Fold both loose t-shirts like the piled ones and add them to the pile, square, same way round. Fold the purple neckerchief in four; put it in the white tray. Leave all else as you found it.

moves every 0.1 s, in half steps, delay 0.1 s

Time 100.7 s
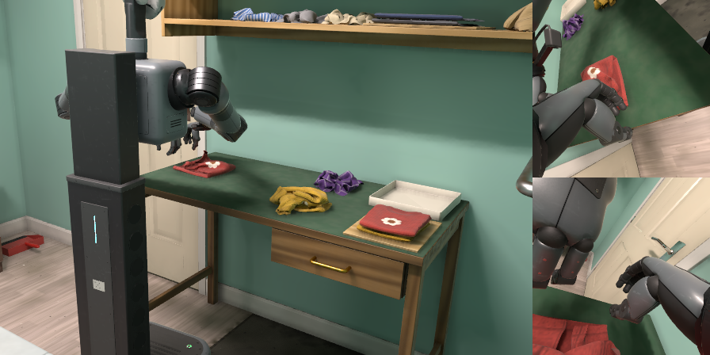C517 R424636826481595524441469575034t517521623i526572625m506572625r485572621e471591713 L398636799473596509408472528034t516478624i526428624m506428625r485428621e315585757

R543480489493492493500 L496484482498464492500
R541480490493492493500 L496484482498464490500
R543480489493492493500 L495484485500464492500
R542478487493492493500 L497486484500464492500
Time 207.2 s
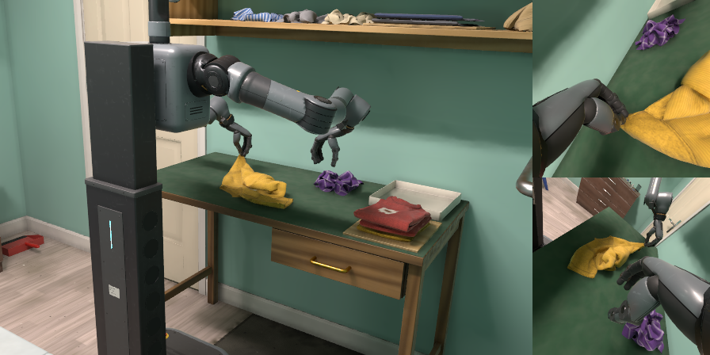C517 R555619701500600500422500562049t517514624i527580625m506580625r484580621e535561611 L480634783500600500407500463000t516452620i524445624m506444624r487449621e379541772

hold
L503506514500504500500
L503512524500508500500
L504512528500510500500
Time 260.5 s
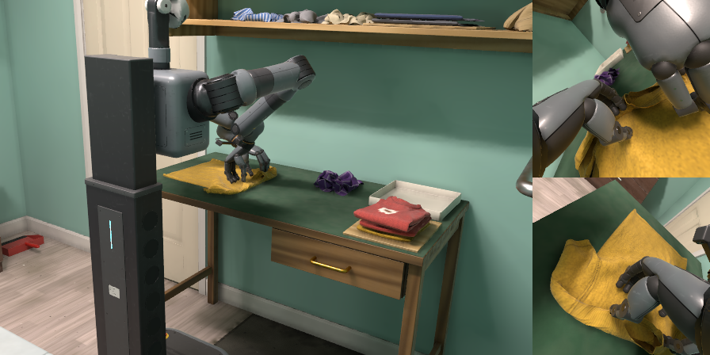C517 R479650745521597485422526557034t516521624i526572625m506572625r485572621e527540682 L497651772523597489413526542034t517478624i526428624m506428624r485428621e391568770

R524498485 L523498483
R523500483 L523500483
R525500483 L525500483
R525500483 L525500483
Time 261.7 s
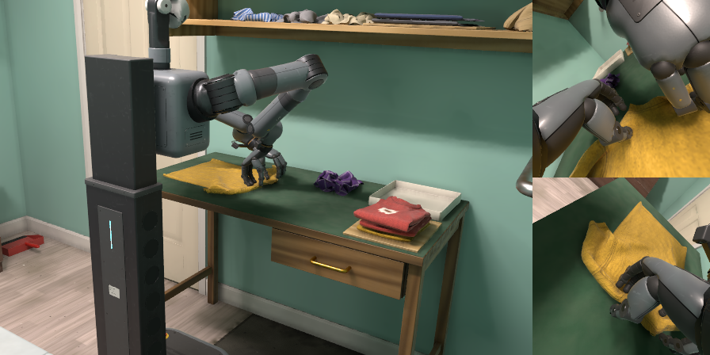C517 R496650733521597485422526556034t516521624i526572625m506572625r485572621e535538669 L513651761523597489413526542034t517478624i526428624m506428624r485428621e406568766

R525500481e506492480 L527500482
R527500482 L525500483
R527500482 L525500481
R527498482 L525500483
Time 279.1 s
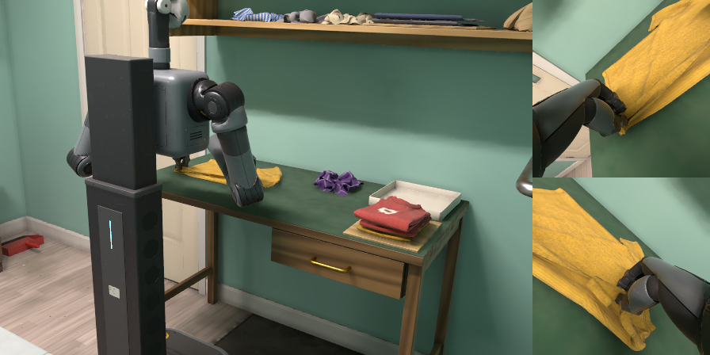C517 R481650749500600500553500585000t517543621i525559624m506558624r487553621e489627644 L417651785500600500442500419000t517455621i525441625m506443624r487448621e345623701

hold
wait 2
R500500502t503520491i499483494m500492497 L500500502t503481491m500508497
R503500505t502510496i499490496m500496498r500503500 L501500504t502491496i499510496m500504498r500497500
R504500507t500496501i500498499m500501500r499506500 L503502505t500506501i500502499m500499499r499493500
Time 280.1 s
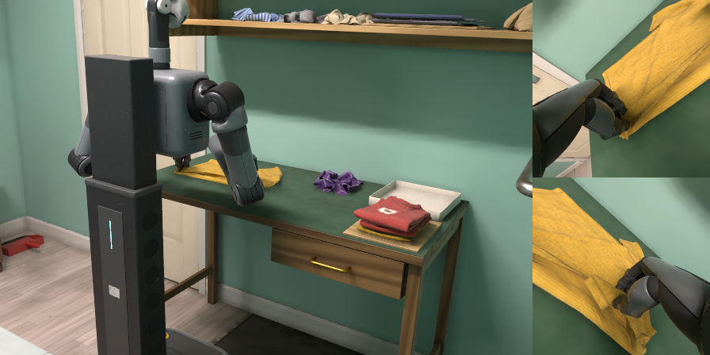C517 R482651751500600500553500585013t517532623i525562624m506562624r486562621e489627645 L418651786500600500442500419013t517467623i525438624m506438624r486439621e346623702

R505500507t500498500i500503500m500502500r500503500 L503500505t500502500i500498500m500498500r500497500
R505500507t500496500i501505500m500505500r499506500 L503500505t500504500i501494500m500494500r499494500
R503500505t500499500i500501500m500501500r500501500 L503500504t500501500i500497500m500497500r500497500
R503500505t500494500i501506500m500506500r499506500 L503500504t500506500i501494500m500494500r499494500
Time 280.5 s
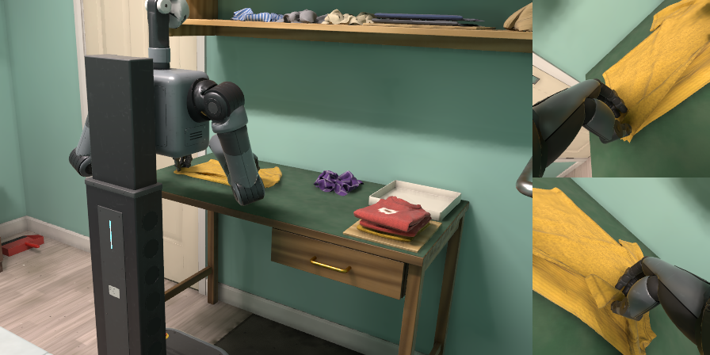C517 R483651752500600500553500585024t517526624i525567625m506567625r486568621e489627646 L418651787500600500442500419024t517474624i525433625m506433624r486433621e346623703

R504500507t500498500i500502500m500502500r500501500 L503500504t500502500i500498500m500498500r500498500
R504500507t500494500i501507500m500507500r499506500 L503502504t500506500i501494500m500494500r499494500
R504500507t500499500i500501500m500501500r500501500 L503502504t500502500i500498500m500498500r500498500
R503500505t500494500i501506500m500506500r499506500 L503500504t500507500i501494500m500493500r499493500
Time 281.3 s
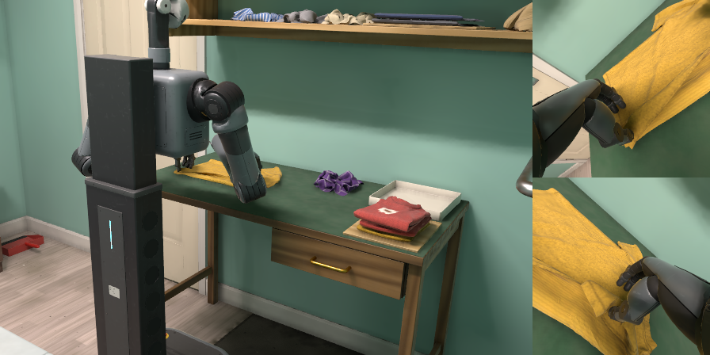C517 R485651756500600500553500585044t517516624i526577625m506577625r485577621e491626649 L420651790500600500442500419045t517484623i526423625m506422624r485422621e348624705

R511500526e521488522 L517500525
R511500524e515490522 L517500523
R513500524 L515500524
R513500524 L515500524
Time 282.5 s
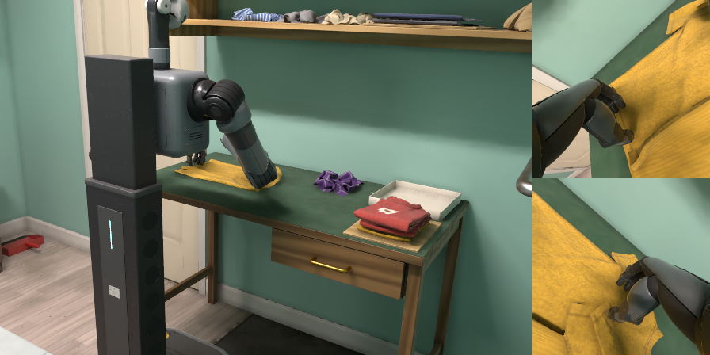C517 R494651773500600500553500585045t517516624i526577625m506578625r485577621e499618664 L431651805500600500442500419045t517484623i526423625m506422624r485422621e358624720

R517498525 L506490511
R517500525 L508490511
R518500527 L509490513
R518500527 L508492511
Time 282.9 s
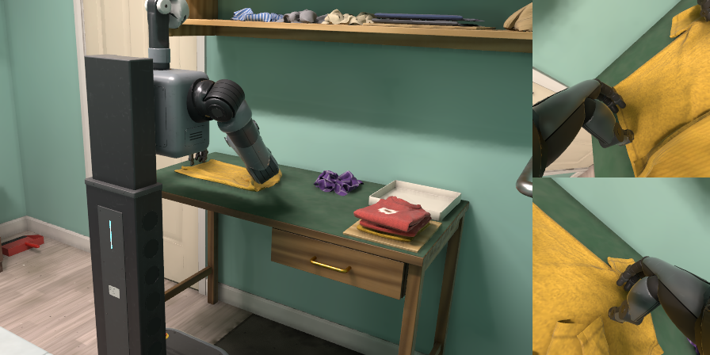C517 R497651778500600500553500585045t517516624i526577625m506578625r485577621e500615668 L432649807500600500442500419045t517484623i526423625m506422624r485422621e360623723

R515496525e512480520 L506490511
R512490520e520476516 L507486513
R511482514e519478513 L509482513
R509478513e513484512 L509480513
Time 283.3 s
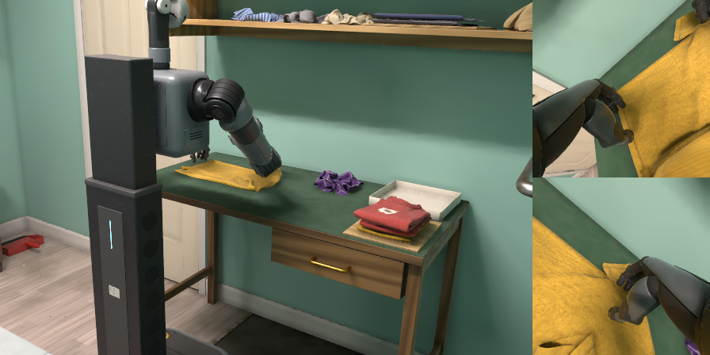C517 R501650783500600500553500585045t517516624i526577625m506578625r485577621e502611673 L434647810500600500442500419045t517484623i526423625m506422624r485422621e362622726

R509478513 L509480513
R509478513 L509480513
R506478511 L508482511
R504486507 L504490507
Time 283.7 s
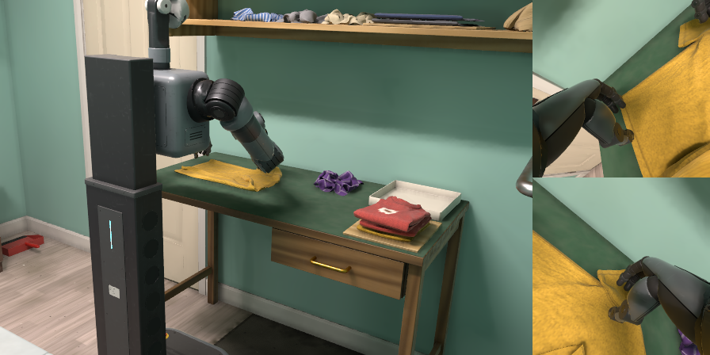C517 R503645786500600500553500585045t517516624i526577625m506578625r485577621e504608676 L436643813500600500442500419045t517484623i526423625m506422624r485422621e364621730

hold
hold
hold
R486500480505510497500 L486500482505500497500
R470498461509520492500 L474502464509500494500
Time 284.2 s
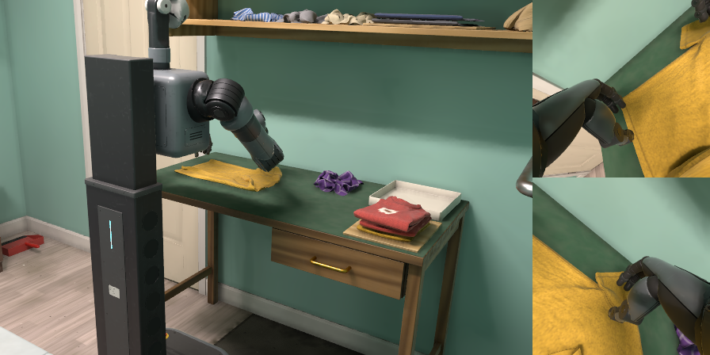C517 R503644787500600500553500585045t517516624i526577625m506578625r485577621e504607677 L436642813500600500442500419045t517484623i526423625m506422624r485422621e365620731

R462498451510526490500 L466502454511500492500
R460496453510526490500 L466500454513500491500
R460500455508526490500e481522477 L467504456513500491500
R463498458508524490500e493512483 L469506459511500492500
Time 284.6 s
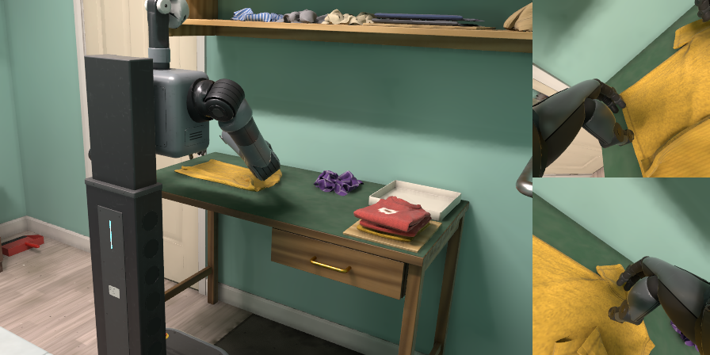C517 R496644778507600507566490574045t517516624i526577625m506578625r485577621e500614670 L430642805505600508442510419045t517484623i526422625m506422624r485422621e357624719

R463500456508524490500e498508488 L467504460511500492500
R462500455508526490500e490510490 L467502458511500492500
R462498455510526490500e480516490 L467502456511500492500
R464500460508522490500 L469506459509500492500
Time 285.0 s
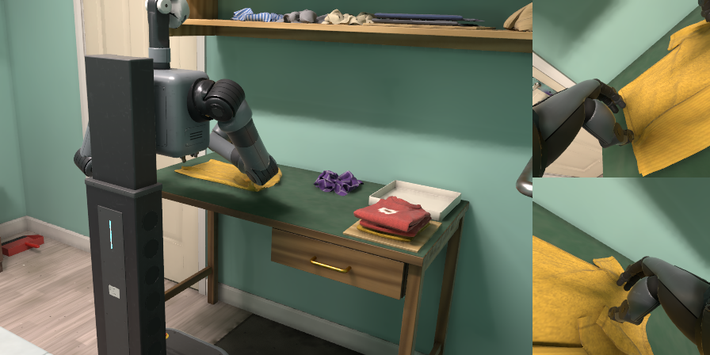C517 R488643769516598511578480560045t517516624i526577625m506578625r485577621e499616667 L423643797511598517443520420045t517484623i526422625m506422624r485422621e349624704

R476508474505514493500 L481512475505500495500
R490518490 L494518491
R496522499 L500524498
R496522501 L500524500
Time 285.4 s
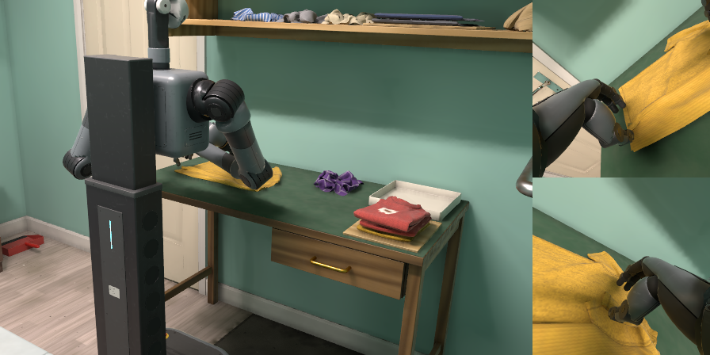C517 R483645763522596514583474550045t517516624i526577625m506578625r485577621e495619665 L419645791515597521444526421045t517484623i526422625m506422624r485422621e345623694

R494522499 L498522498
R496520499 L498520498
R509512504 L503512504
R522504510 L508504511
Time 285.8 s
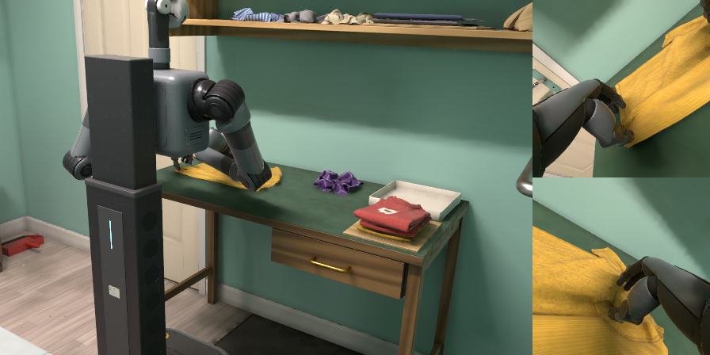C517 R482649763522597514582474550045t517516624i526577625m506578625r485577621e494620664 L419649791515597521444526421045t517484623i526422625m506422624r485422621e345623692

R529500513 L511500516
R527500513 L509500516
R527498511 L509500515
R527498511 L509500515
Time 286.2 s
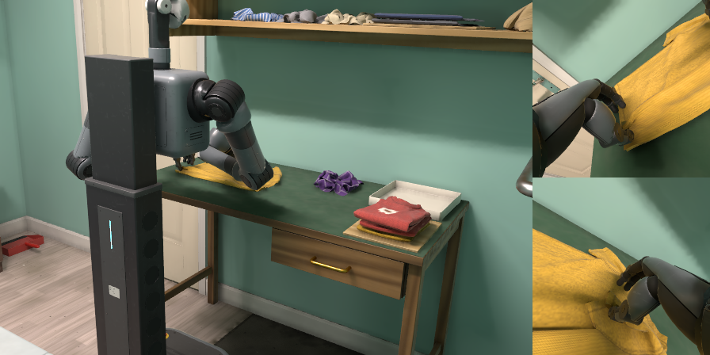C517 R488650765522597514583474550045t517516624i526577625m506578625r485577621e495619665 L421650794515597521444526421046t517484623i526422625m506422624r485422621e347624695

R527500513 L509500515
R529500513e515490505 L509500515
R529500511 L509498515
R527500511 L509500515
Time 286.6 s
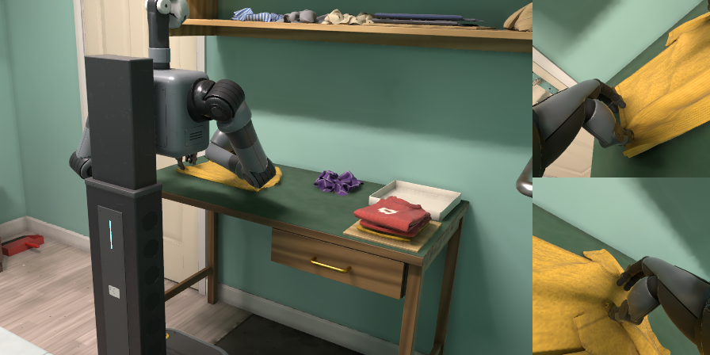C517 R494650768522597514583474550045t517516624i526577625m506578625r485577621e498617666 L423650797515597521444526421046t517484623i526422625m506422624r485422621e348625699

R527498513e500500502 L509500515
R527498513 L511498514
R527500511 L509500515
R527500511 L509500515
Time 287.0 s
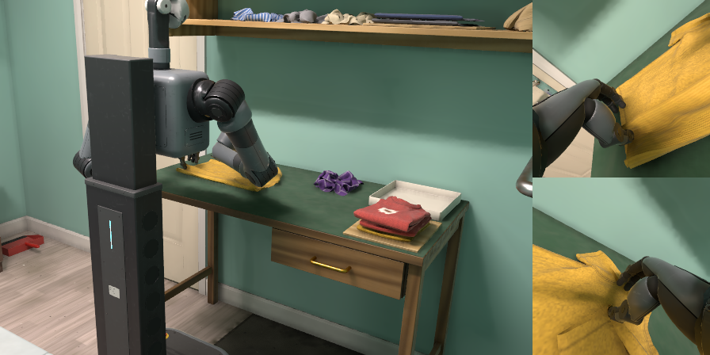C517 R500650770522597513583474550045t517516624i526577625m506578625r485577621e499617666 L425650800515597521444526421046t517484623i526422625m506422624r485422621e350625702

R529500511 L509500515
R527498511 L511500514
R527500513 L511498514
R527500513 L509500515
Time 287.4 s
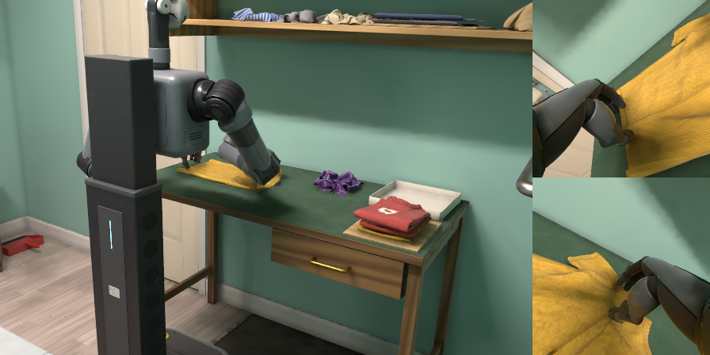C517 R505650773522597514583474550045t517516624i526577625m506578625r485577621e501615667 L427650803515597521444526421046t517484623i526422625m506422624r485422621e352626705

R527498511 L509500515
R527498511 L509500515
R527500511 L509500515
R525498513500498502500m500499500 L509498515t500497500i500503500m500503500r500503500
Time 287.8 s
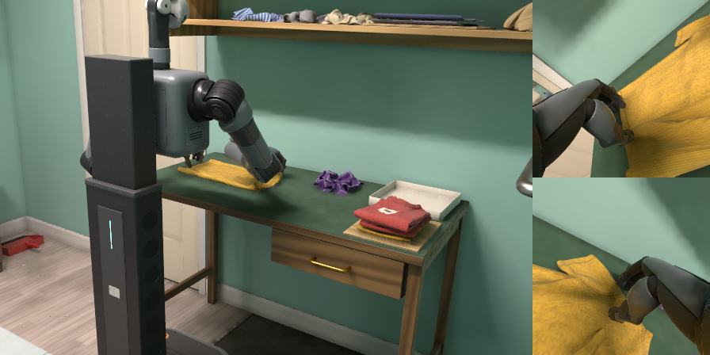C517 R511650775522597513583474550045t517516624i526577625m506578625r485577621e502614668 L429650806515597521444526421046t517484623i526422625m506422624r485422621e354626709

R515492515496488503500 L513492516498500502500t500495500i500505500m500505500r500505500
R502484518495478505500 L516486519495500505500t500499500i500501500m500501500
R496482519495474505500 L518484519493498505500t500492499i500504500m500501500r500505500
R498482519493472505500 L518482519493498505500t500499500i500502500m500502500r500501500
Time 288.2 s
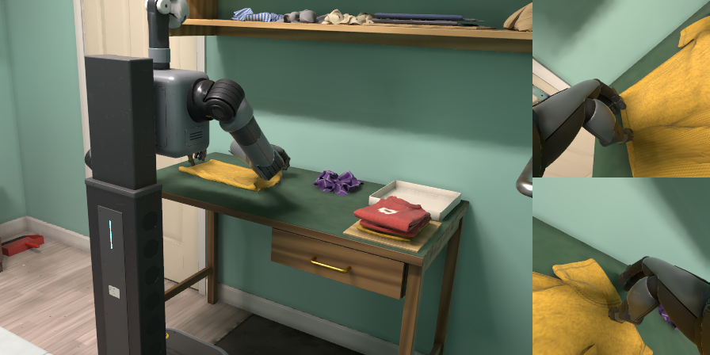C517 R514648779519597513579477557044t517516624i526577625m506577625r485577621e505612669 L432649810514597519443523421039t517481624i526426625m506426624r485426621e357625714

R498480519493472507500 L518484519493500505500t500494499i500504499r500504500
R496480519493472507500e524480505 L516482521493500505500t501487497i499508498m500505499r500504500
R496482519493472505500 L516484521493498505500t500501500i500499500m500501500r500498500
R496480521493472505500 L518482521493498505500m500499500
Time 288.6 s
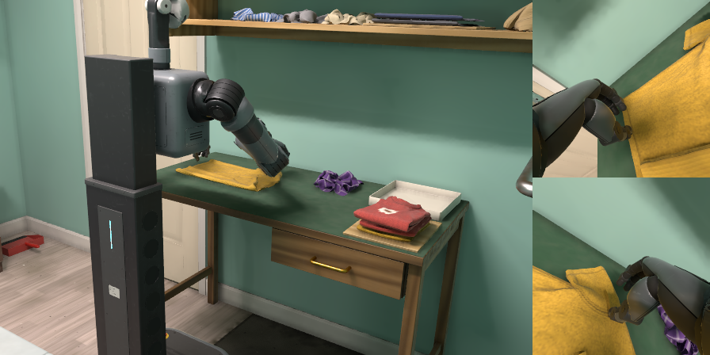C517 R514645783511599511566484573044t517516624i526577625m506577625r485577621e509609670 L436645814509599514443516419028t517474622i526431624m506428624r485431621e362624722

R496482521493472507500 L518484519491500506500
R496482519495474507500 L516484519493500505500r500499500
R498488511497484505500 L511490512
hold
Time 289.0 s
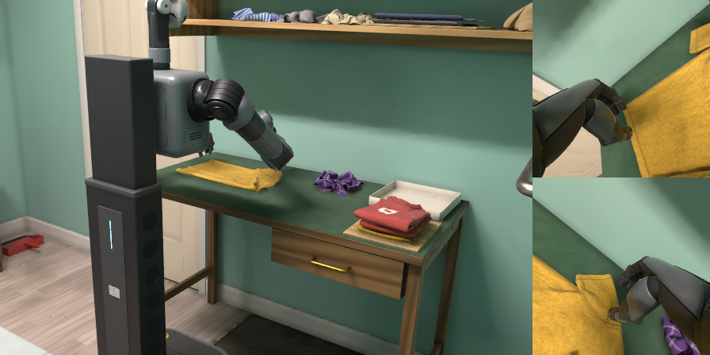C517 R512641787505600508550491586044t517516624i526577625m506577625r485577621e512604673 L439642818505600508443509418034t517478623i526428624m506427624r485427621e367622730

hold
L498498498
R500502502500498500500 L500500500t500501500
R503508514498492500500 L510504508496500501500
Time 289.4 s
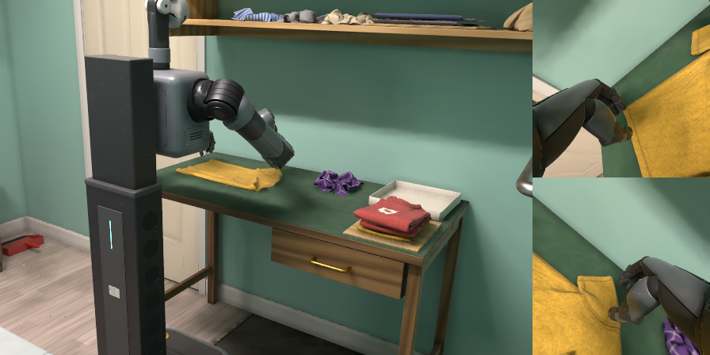C517 R512640788504600508548492587044t517516624i526577625m506577625r485577621e512604673 L440642818505600508443509418035t517478623i526428624m506427624r485427621e368621731

R505512524496486501500 L517508515495500503500
R506514529494484501500 L522512518495500503500
R506514531495484503500 L522512520496500503500
R504512530496482503500 L522510518496500503500
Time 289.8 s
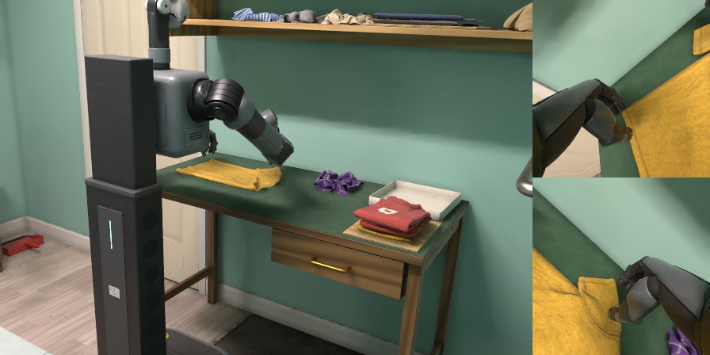C517 R513643792503600505541494591044t517516624i526577625m506577625r485577621e512601677 L443643821503600504443505418035t517479623i526428624m506427624r485427621e371620734

R504512530496482501500 L522510516496500503500
R504514530494482501500 L522512518495500503500
R506514527496484503500 L520512518
R504522518498490502500 L511520512498500502500
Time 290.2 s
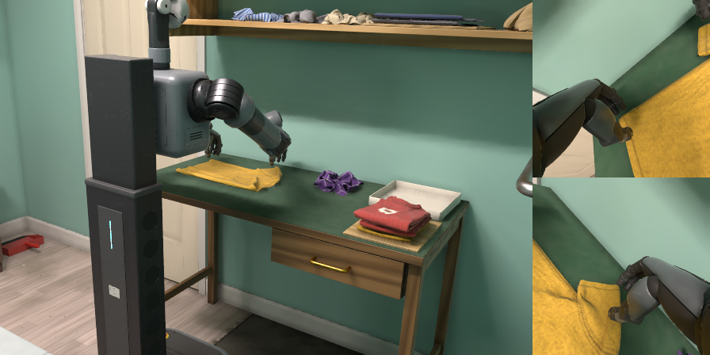C517 R514646798501600501528499596044t517516624i526577625m506577625r485577621e510596684 L448646825501600501443501418036t517479623i526428624m506427624r485427621e377617739

R501526506 L502526502
R500516498 L500516498
R498504498
L500500500
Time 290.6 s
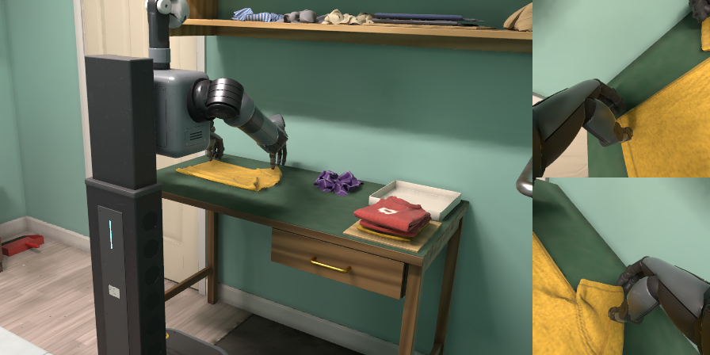C517 R515650800499600500524500597044t517516624i526577625m506577625r485577621e507595687 L449650826500600500443500418036t517479623i526428624m506427624r485427621e378617739

hold
R500502500 L500502500
R500510498 L498508498
R497518496 L497516496
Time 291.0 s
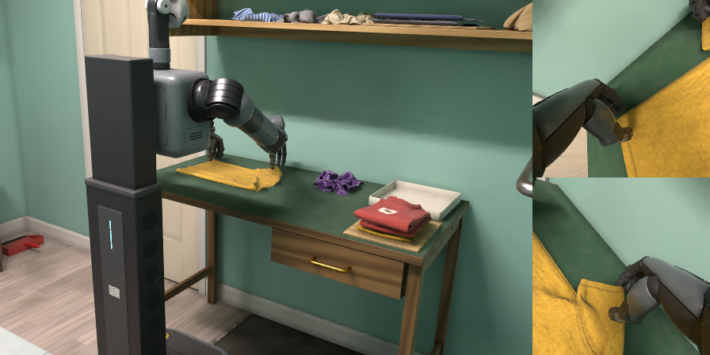C517 R515650800500600500524500597044t517516624i526577625m506577625r485577621e507595687 L449650826500600500443500418036t517479623i526428624m506427624r485427621e378617739

R495522497 L497522496
R496520499 L498520498
R496512501 L498512498
hold
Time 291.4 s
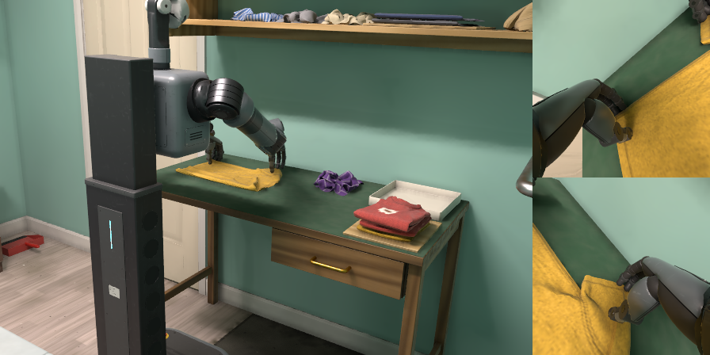C517 R514654800500600500524500597044t517516624i526577625m506577625r485577621e506596687 L449654826500600500443500418036t517479623i526428624m506427624r485427621e378618738

Rt500501500m500501500 Lt500501501
hold
Ri500499499
R500506500t501501500 L498508500
Lt501502500
hold
Lt501503500
Lt500503501
hold
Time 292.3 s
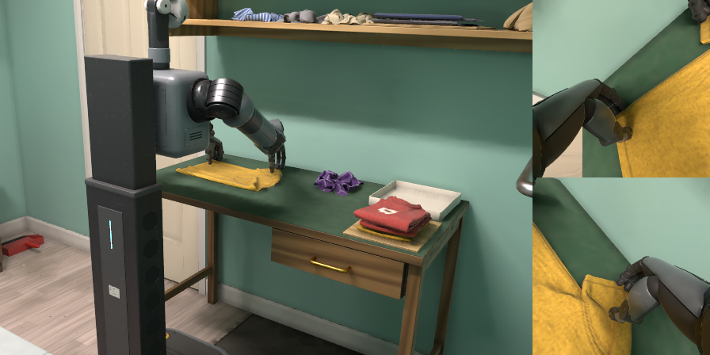C517 R514654800500600501524500597043t516517624i526576624m506577625r485577621e506596687 L449654826500600500443500418035t517478624i526428624m506427624r485427621e378618738

Rt501502500i500498501m500498500r500498500 Lt500501500i500501500m500501500r500501500
Rt501507499i500497500r501494500 Lt500495499i500503500r501506500
Rt501515498i499493499m500496499 Lt501488498i499506499m500503500
Rt502520496i499490498m500494499r500496500 Lt501485497i499507498m500504499
Rt501513498i499493499r500497500 Li500506499r500502500
Rt501507499i500495500m500495500r500496500 Lt501490497i500505499m500504499r500502500
